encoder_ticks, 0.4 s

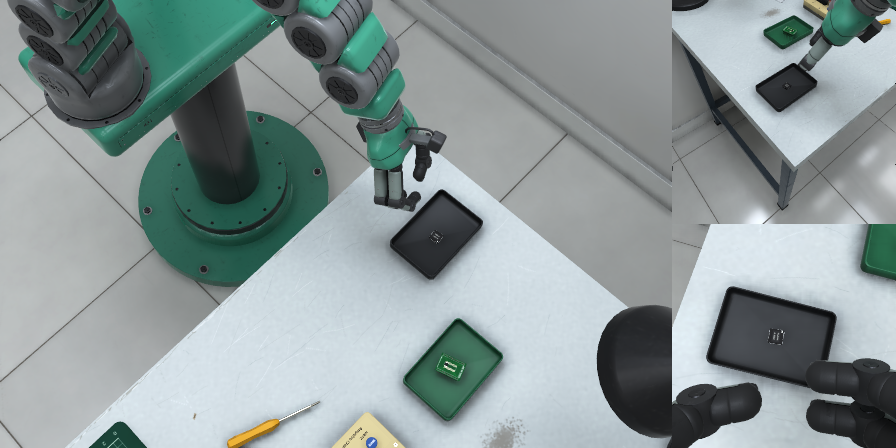R joints -17 5 -5 27 9 10 86, 618 -33 981, 43 6 -90, 31 -95 9, 22, tips 0 -20 129, 12 19 130, -12 19 130. L joints 29 -6 23 34 1 14 26, 444 191 1142, 57 -52 -64, -67 -74 0, 126, tips 0 75 145, 12 -74 147, -12 -74 147. Camera 884 -450 1963, -29 28 -92, 71 70 -1
1858,2107,1985,2358,2148,2162,3029,22,0,-20,129,12,19,130,-12,19,130,2374,1977,2309,2434,2064,2208,2339,126,0,75,145,12,-74,147,-12,-74,147

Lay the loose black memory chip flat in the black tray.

done
